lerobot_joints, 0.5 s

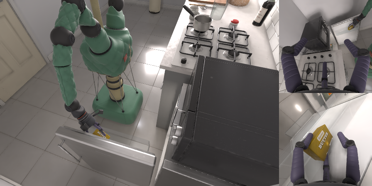R joints 82 6 77 54 83 34 -65, 251 -640 725, 62 -17 -77, 78 -1 63, 74. L joints -3 -8 15 90 46 71 92, 469 71 1374, 21 -89 -41, -97 -23 0, 102. Torso joints 218. Camera 611 -913 1613, -22 58 -79, 94 34 -1
{"right_j1.pos": 81.7, "right_j2.pos": 6.1, "right_j3.pos": 77.1, "right_j4.pos": 54.4, "right_j5.pos": 82.8, "right_j6.pos": 34.0, "right_j7.pos": -64.7, "right_grip.pos": 73, "left_j1.pos": -2.8, "left_j2.pos": -7.5, "left_j3.pos": 15.0, "left_j4.pos": 89.6, "left_j5.pos": 46.5, "left_j6.pos": 71.0, "left_j7.pos": 92.3, "left_grip.pos": 100, "t1.pos": 218.2}

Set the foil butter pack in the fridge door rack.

{"right_j1.pos": 82.6, "right_j2.pos": -0.4, "right_j3.pos": 76.7, "right_j4.pos": 60.2, "right_j5.pos": 80.2, "right_j6.pos": 34.4, "right_j7.pos": -62.6, "right_grip.pos": 78, "left_j1.pos": -2.6, "left_j2.pos": -7.5, "left_j3.pos": 14.9, "left_j4.pos": 89.5, "left_j5.pos": 46.5, "left_j6.pos": 71.1, "left_j7.pos": 92.3, "left_grip.pos": 100, "t1.pos": 218.2}
